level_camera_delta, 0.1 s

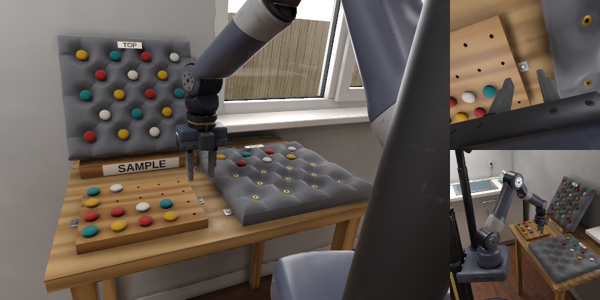R -45 303 601, 0 100 0, 93 0 37, 41. Base. Camera 359, 2 37 93, 100 -5 0

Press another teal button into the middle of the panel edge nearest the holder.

R461504468500500500500 B500500500
